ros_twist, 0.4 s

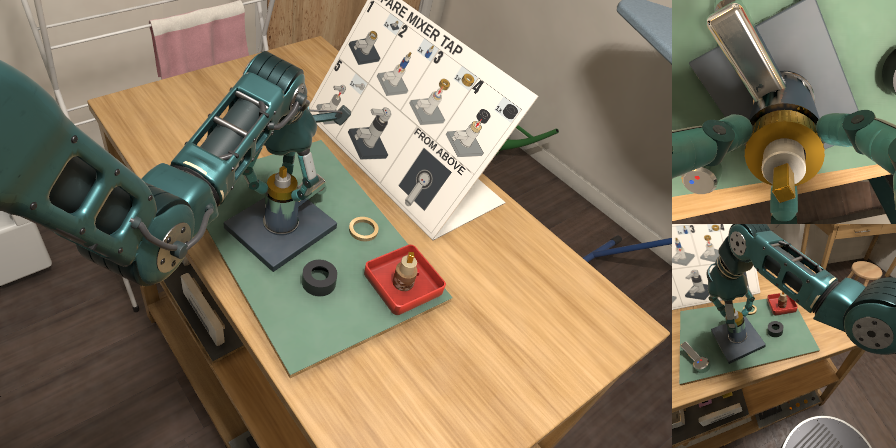R 547 121 123, 0 0 -100, -89 -46 0, 47, tips 0 -31 152, 28 16 153, -28 16 152. Base. Camera 24 -325 778, 57 36 -73, 62 -78 9

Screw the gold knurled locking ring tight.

twist: {linear: {x: -0.010, y: -0.024, z: 0.089}, angular: {x: 0.00, y: 0.00, z: -0.02}}
gripper: {position: 0.077}
thumb: {thumb_x: 0.000, thumb_y: -0.038, thumb_z: 0.004}
index: {index_x: 0.036, index_y: 0.021, index_z: 0.002}
middle: {middle_x: -0.032, middle_y: 0.017, middle_z: 0.000}
cmd_vel: {linear: {x: 0.000, y: 0.000}, angular: {z: 0.000}}
